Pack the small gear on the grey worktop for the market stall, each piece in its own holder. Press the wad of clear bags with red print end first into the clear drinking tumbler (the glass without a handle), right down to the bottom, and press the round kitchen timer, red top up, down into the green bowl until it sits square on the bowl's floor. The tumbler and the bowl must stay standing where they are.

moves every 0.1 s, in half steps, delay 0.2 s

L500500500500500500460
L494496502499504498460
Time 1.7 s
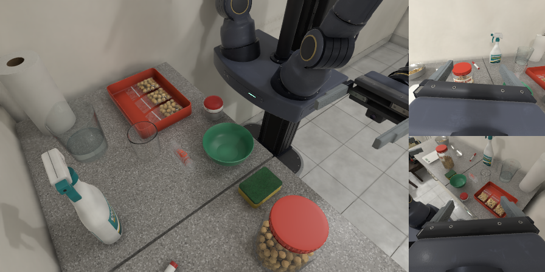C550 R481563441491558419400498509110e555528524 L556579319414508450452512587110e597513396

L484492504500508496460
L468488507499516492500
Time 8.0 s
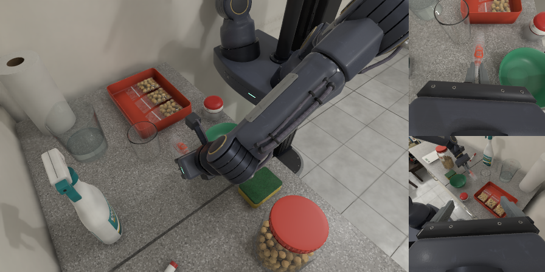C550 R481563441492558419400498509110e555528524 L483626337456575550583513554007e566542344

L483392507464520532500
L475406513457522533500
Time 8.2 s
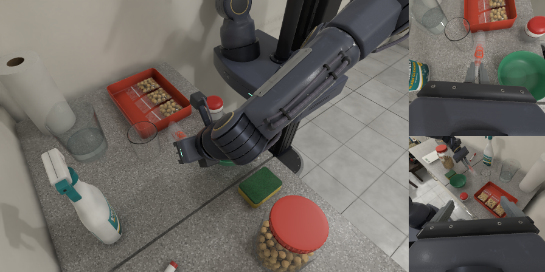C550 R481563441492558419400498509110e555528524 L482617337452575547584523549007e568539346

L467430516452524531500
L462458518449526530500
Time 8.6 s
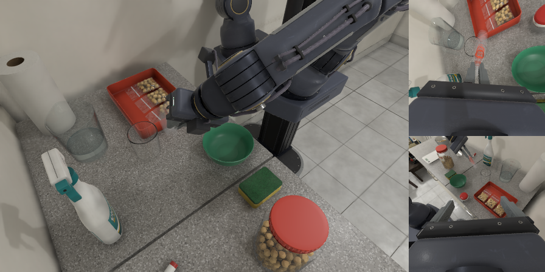C550 R481563441492558419400498509110e555528524 L475599340440575529580557517007e576528356

L453498524441524516500
L452498524443524513500
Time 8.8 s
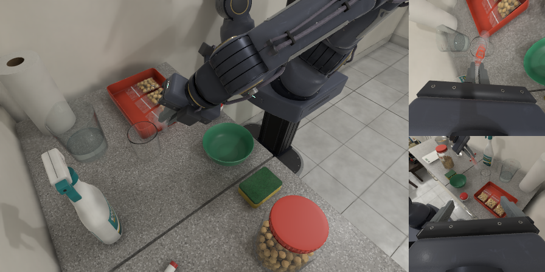C550 R481563441492558419400498509110e555528524 L470598342437575519576565498007e575527358

L454498525441524509500
L456498525441524503500
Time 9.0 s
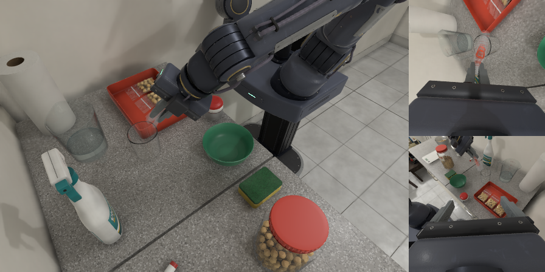C550 R481563441491558419400498509110e555528524 L466599344435575511573566482007e574526360

L458498524440524497500
L463500520441524494500
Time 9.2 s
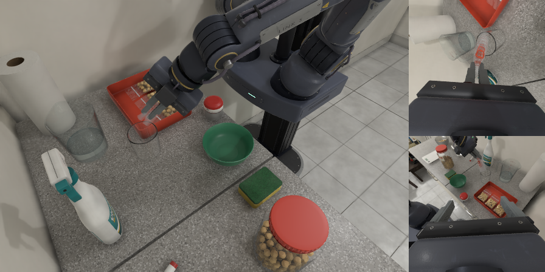C550 R481563441491558419400498509110e555528524 L460598347433575498568559456007e569524364

L468498517442524490500
L475498513444524484500
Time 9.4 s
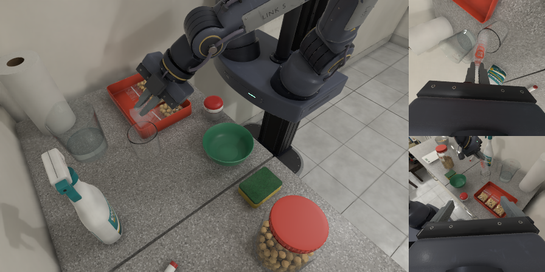C550 R481563441491558419400498509110e555528524 L457599348434575491565550443007e567523366

L483498507447522481500e463492541
L490498502454520482500
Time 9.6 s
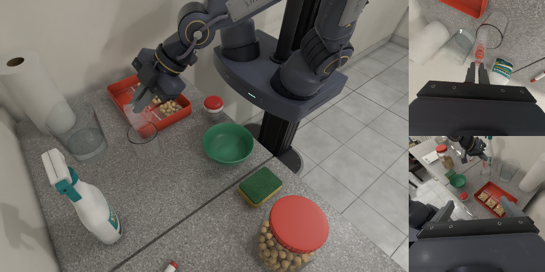C550 R480563441491558419400498509110e555528524 L454598350436575481561534428007e562521372

L496498500466514486500
L500498500478508489500
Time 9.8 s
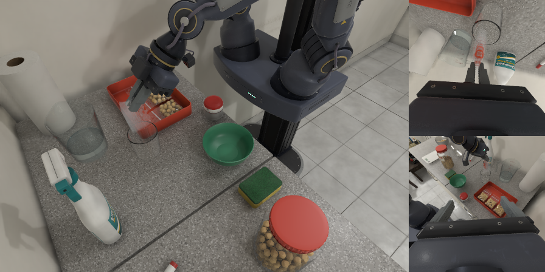C550 R480563441491558419400498509110e555528524 L452599351440575470555511417007e556520378

L503498501489504494500
hold
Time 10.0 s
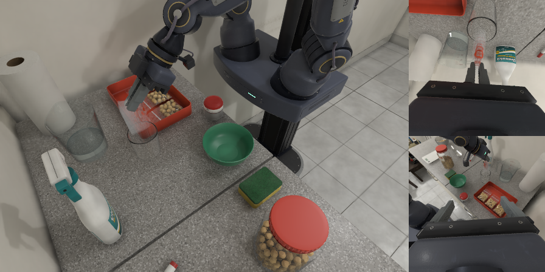C550 R480563441491558419400498509110e555528524 L451599351442574466553502415007e555520380

hold
hold
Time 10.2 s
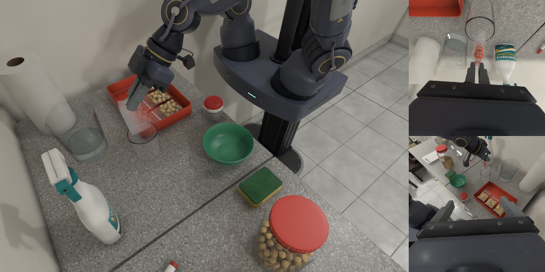C550 R480563441492558419400498509110e555528524 L451598351443574465552500415007e555520380

hold
L504498498
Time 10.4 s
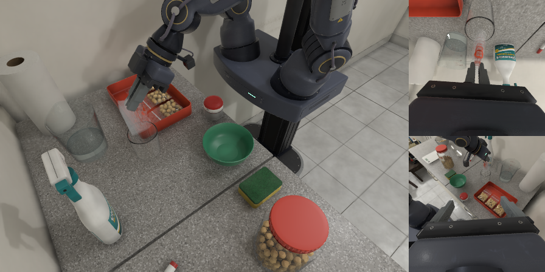C550 R480563441492558419400498509110e555528524 L451598351443574465552500415007e555520380

hold
hold
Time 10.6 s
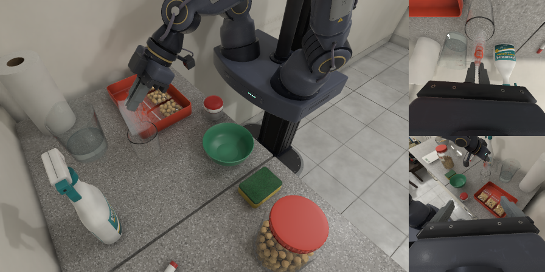C550 R480563441492558419400498509110e555528524 L451598350443574465552500415007e555520380

hold
hold
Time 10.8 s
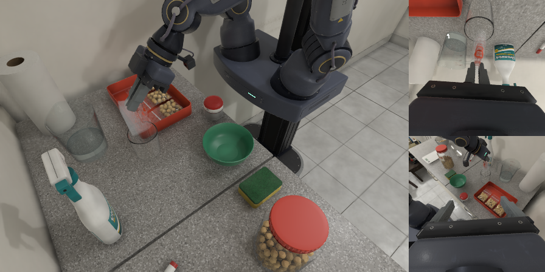C550 R480563441492558419400498509110e555528524 L452598350443574465552500415007e555520380

hold
hold
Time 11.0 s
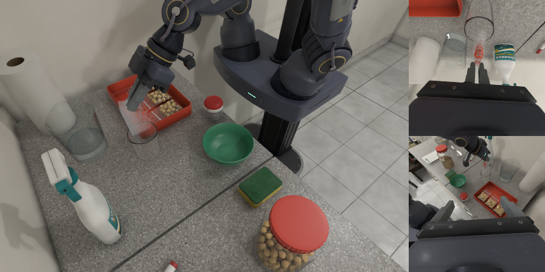C550 R480563441492558419400498509110e555528524 L452598350443574465552500415007e555520380

L500514504
L499532507
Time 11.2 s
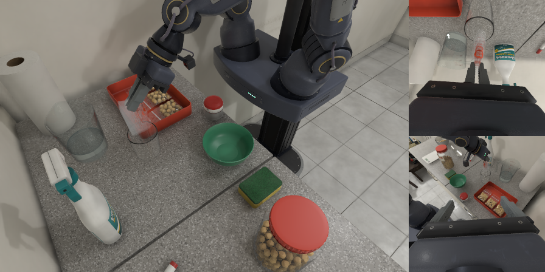C550 R480563441492558419400498509110e555528524 L452598350443574465552500415007e555520380

L500548504
L501556502
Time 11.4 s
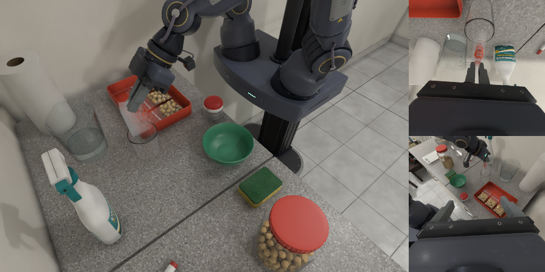C550 R481563441492558419400498509110e555528524 L451602351443574465552500415007e553521381

L502562499
L504566498
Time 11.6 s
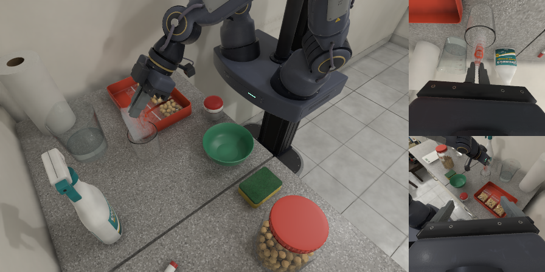C550 R480563441492558419400498509110e555528524 L451608351443574465552500415007e550521382

L504558498
L504544498
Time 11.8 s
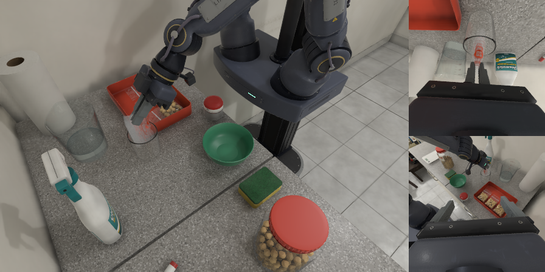C550 R480563441492558419400498509110e555528524 L451613351443574465552500415007e547522383

L504530500
L503520501
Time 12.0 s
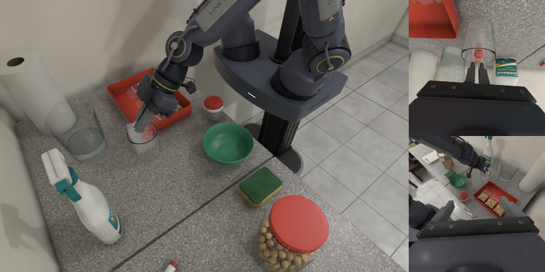C550 R480563441492558419400498509110e555528524 L451619351443574465552500415007e543524385

L502514499
L502512499
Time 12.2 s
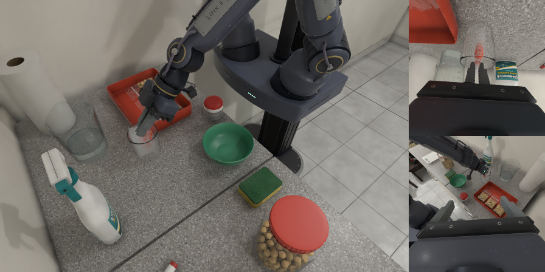C550 R480563441492558419400498509110e555528524 L451622351443574465552500415007e539525388

hold
hold
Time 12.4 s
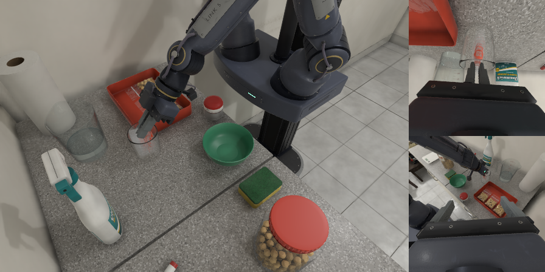C550 R480563441492558419400498509110e555528524 L451624351443574465552500415007e538525390

hold
L503496501500500500526
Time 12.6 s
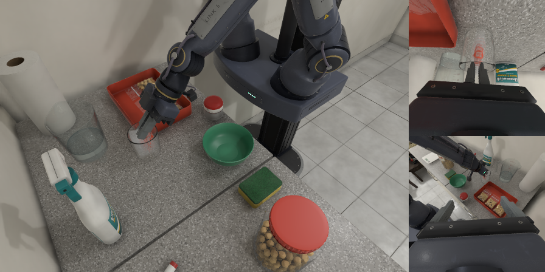C550 R480563441492558419400498509110e555528524 L451624351443574465552500415007e537525390

L503492501
L502490499
L502492499
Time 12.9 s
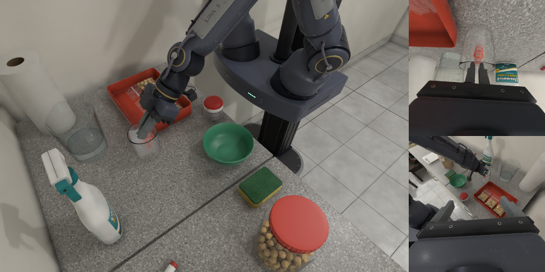C550 R480563441492558419400498509110e555528524 L451624351443574465552500415007e538525389

hold
L503494501
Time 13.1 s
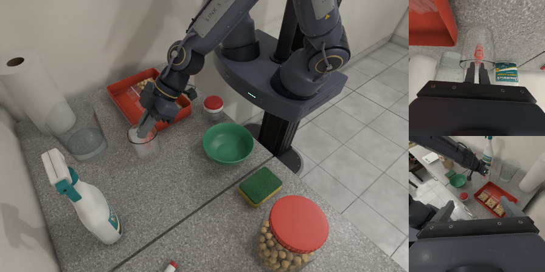C550 R480563441492558419400498509110e555528524 L451623350443574465552500415023e539525389

L503484501
L506470504
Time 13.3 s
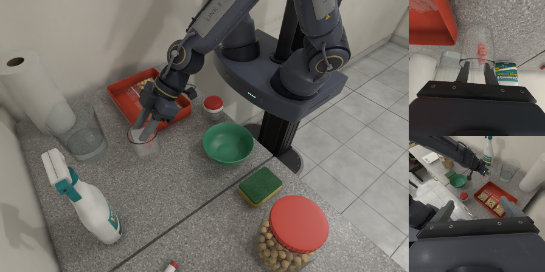C550 R480563441492558419400498509110e555528524 L451623351443574465552500415033e539525389

L515460509
L524458512
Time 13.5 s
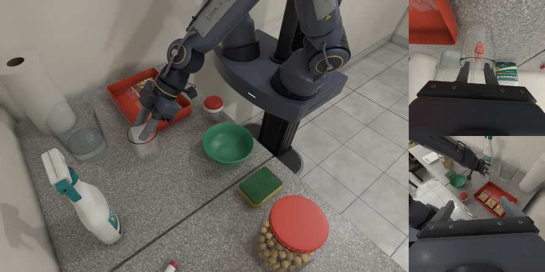C550 R480563441492558419400498509110e555528524 L452622351443574465552500415033e540524388

L525464513
L521474513
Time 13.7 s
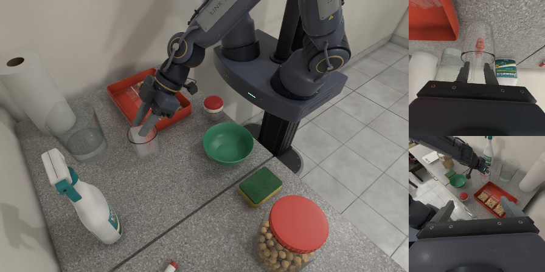C550 R480563441492558419400498509110e555528524 L453616352443574465552500415033e546522386

L512488508
hold
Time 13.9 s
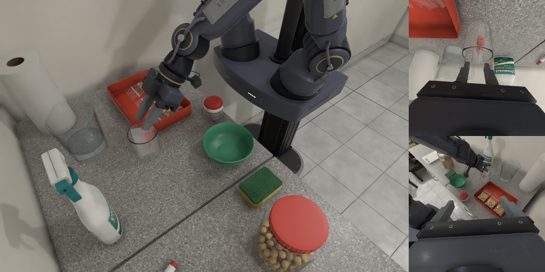C550 R481563441492558419400498509110e555528524 L455614353443574465552500415033e548521386

hold
hold
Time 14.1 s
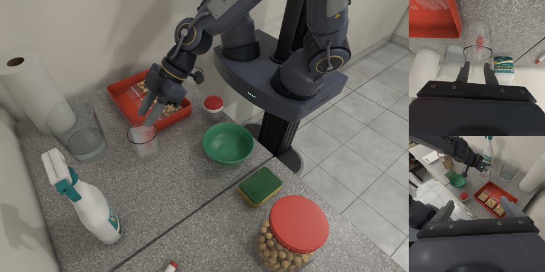C550 R481563441492558419400498509110e555528524 L457612354443574465552500415033e550520386

hold
hold
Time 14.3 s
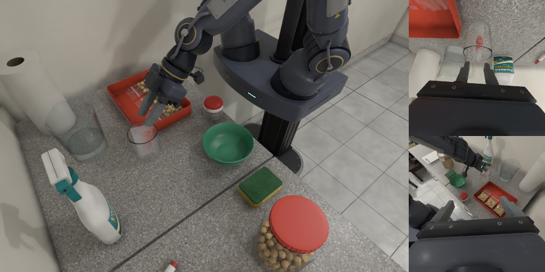C550 R480563441492558419400498509110e555528524 L457612354443574465552500415033e550520386

hold
L503498501492508497540
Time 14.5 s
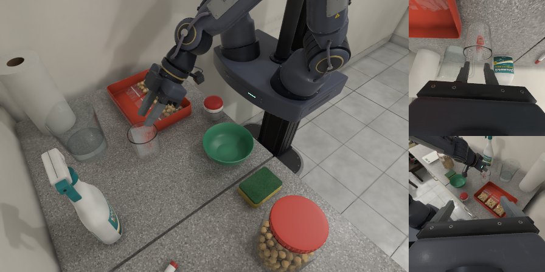C550 R480563441492558419400498509110e555528524 L457612354443574465552500415033e550520386

L505496502484516492540
L509494507475526487540
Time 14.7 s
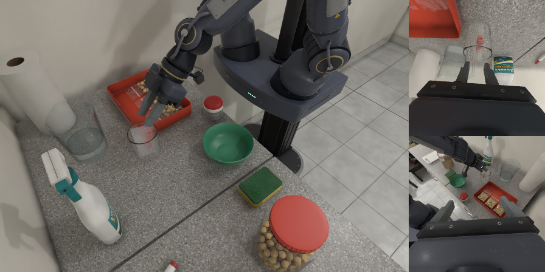C550 R480563441492558419400498509110e555528524 L457612354443574465552499414033e550520386

L513494510467536483540
L519494516461542479540
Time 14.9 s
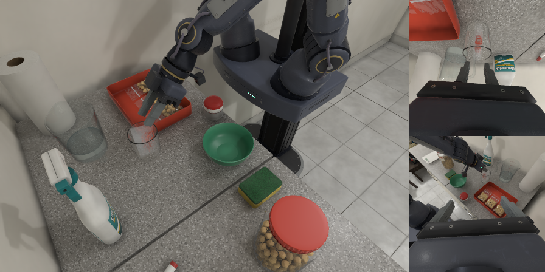C550 R480563441492558419400498509110e555528524 L457612354443574464545491411033e551519387

L528496521460544476532e519492505
L536496529457544474500e525490507
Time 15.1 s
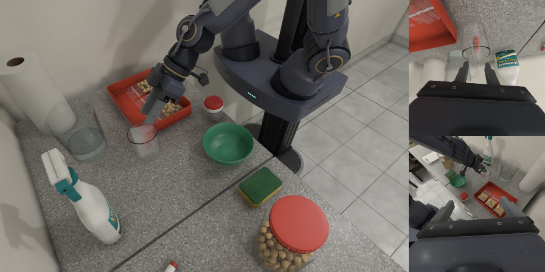C550 R480563441492558419400498509110e555528524 L458611355443573463535481408044e551519387

L542498533457542474500
L546498537459542474500
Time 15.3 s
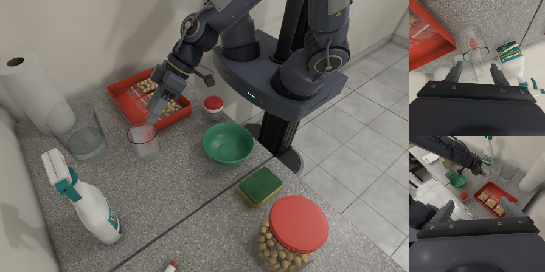C550 R480563441492558419400498509110e555528524 L461611358443572461513461409076e555518388

L549498540459542474500
L552498543458544472500
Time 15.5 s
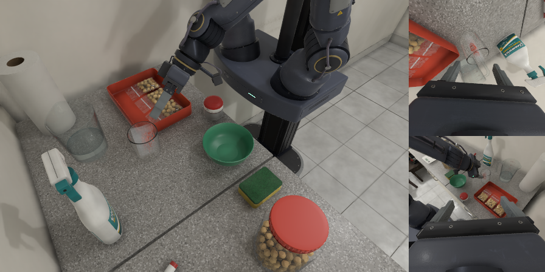C550 R480563441492558419400498509110e555528524 L465611360444571459499450414076e556517389

L553498545460542471500
L557500548460542471500
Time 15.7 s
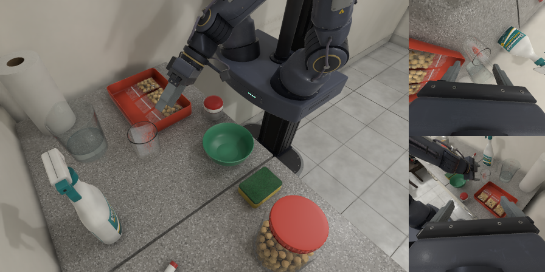C550 R481563441492558419400498509110e555528524 L471611366444570456476436427076e561515391

L557502550460542471500
L557504550459542469500
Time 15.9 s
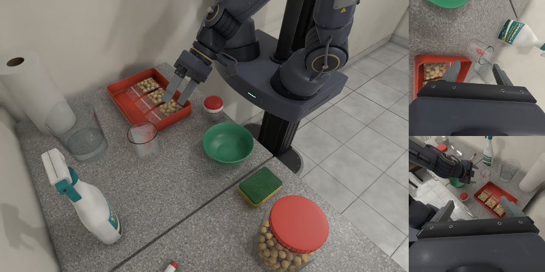C550 R481563441492558419400498509110e555528524 L475611369444570455463431438076e563514392

L557506548458540467500
L556510546458540467500
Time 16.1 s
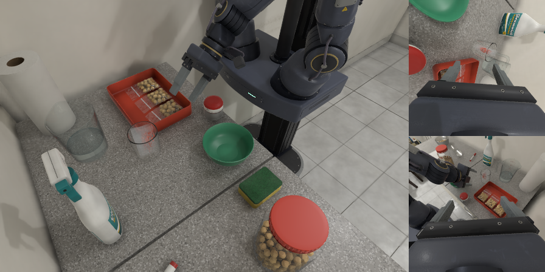C550 R481563441492558419400498509110e555528524 L483611376445569453443427461076e568513394

L552514543459538469500
L550518542460540467500
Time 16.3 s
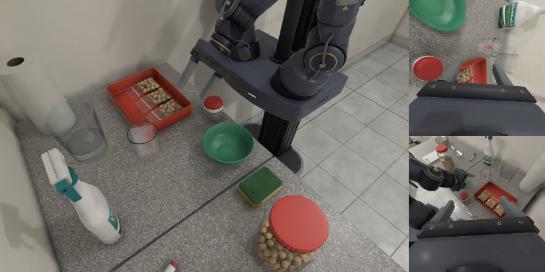C550 R481563441492558419400498509110e555528524 L488611381445568451431430481076e570513395

L546518537462538466500
L542518534459540465500
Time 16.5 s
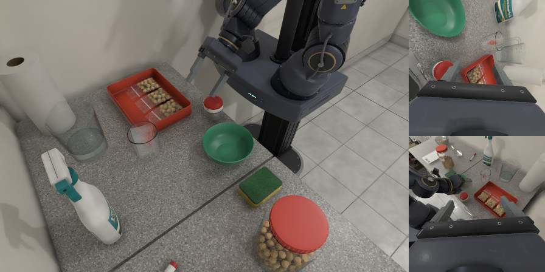C550 R481563441492558419400498509110e555528524 L493613385446567449424436497076e570513396

L536518530461538464500
L530516526461538462500e484500535
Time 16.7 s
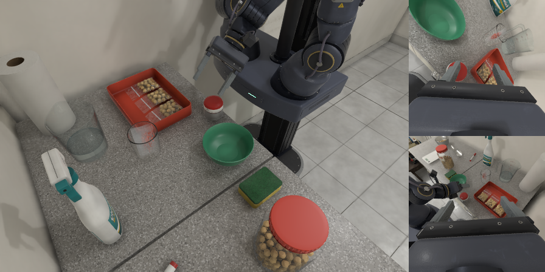C550 R481563441492558419400498509110e555528524 L499615390447566447416450522076e569512400

L525514520461538464500
L517514510464536465500
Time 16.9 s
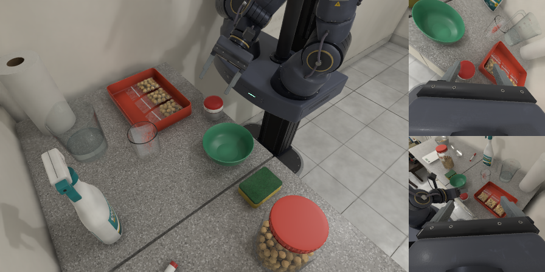C550 R481563441492558419400498509110e555528524 L502617393448565445415466540076e567512403

L508518503470530469500
L501524497482518482500
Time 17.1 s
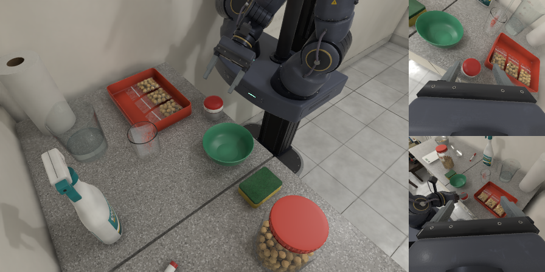C550 R481563441492558419400498509110e555528524 L504618394448564443417479552076e566513405

L496530495
L498522494
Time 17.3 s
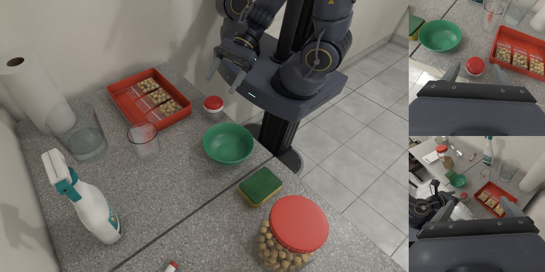C550 R481563441491558419400498509110e555528524 L505620395449563442423496563076e564513408

hold
L502500499500500500500
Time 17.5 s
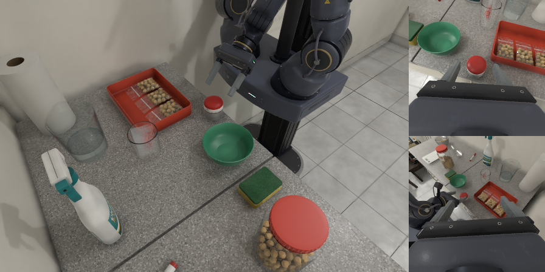C550 R481563441491558419400498509110e555528524 L505624394449563441424500566076e558515411

hold
L500502500
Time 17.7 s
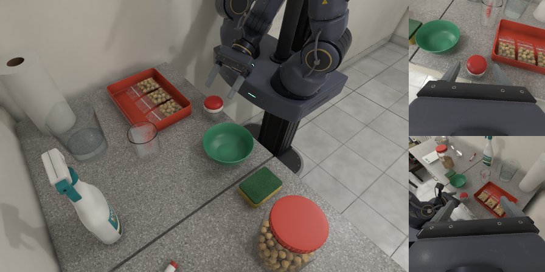C550 R480563441491558419400498509110e555528524 L505624394449563441424500565076e558515411

L496514495
L491528489
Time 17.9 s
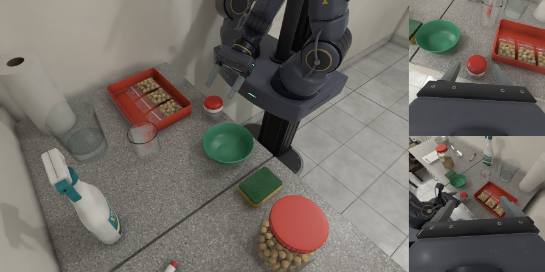C550 R481563441491558419400498509110e555528524 L505624394449563441424500565076e557515411

L487542484
L483548481
